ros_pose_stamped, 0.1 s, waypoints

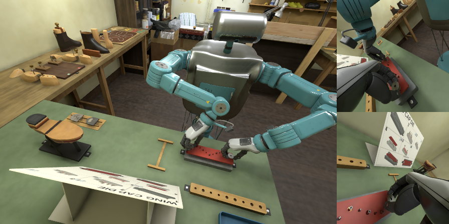R 510 -80 916, 0 1 -100, 61 -79 0, 18, tips 16 30 124, 23 62 125, 7 64 125. L 511 97 916, 0 0 -100, 4 100 0, 18, tips 13 -31 124, 24 -64 125, 7 -63 125. Base. Camera 939 -107 1478, -73 -15 -66, -25 97 6
right_pose: {position: {x: 0.5103, y: -0.0795, z: 0.9159}, orientation: {x: -0.947, y: -0.322, z: -0.002, w: 0.003}}
right_gripper: {position: 0.0177}
right_thumb: {thumb_x: 0.0161, thumb_y: 0.0301, thumb_z: 0.1244}
right_index: {index_x: 0.0234, index_y: 0.0620, index_z: 0.1249}
right_middle: {middle_x: 0.0065, middle_y: 0.0636, middle_z: 0.1249}
left_pose: {position: {x: 0.5111, y: 0.0970, z: 0.9162}, orientation: {x: -0.021, y: -1.000, z: -0.001, w: 0.001}}
left_gripper: {position: 0.0178}
left_thumb: {thumb_x: 0.0129, thumb_y: -0.0309, thumb_z: 0.1238}
left_index: {index_x: 0.0239, index_y: -0.0643, index_z: 0.1253}
left_middle: {middle_x: 0.0065, middle_y: -0.0630, middle_z: 0.1247}
base: {forward: 0.0000, left: 0.0000, turn_left: 0.000}

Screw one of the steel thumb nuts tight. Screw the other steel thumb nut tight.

right_pose: {position: {x: 0.5084, y: -0.0813, z: 0.9162}, orientation: {x: -0.997, y: -0.075, z: 0.002, w: 0.002}}
right_gripper: {position: 0.0036}
right_thumb: {thumb_x: 0.0161, thumb_y: 0.0311, thumb_z: 0.1244}
right_index: {index_x: 0.0234, index_y: 0.0630, index_z: 0.1249}
right_middle: {middle_x: 0.0065, middle_y: 0.0646, middle_z: 0.1249}
left_pose: {position: {x: 0.5092, y: 0.0965, z: 0.9162}, orientation: {x: -0.271, y: -0.963, z: -0.001, w: 0.001}}
left_gripper: {position: 0.0027}
left_thumb: {thumb_x: 0.0119, thumb_y: -0.0309, thumb_z: 0.1238}
left_index: {index_x: 0.0239, index_y: -0.0633, index_z: 0.1253}
left_middle: {middle_x: 0.0065, middle_y: -0.0620, middle_z: 0.1247}
base: {forward: -0.0001, left: 0.0000, turn_left: 0.000}
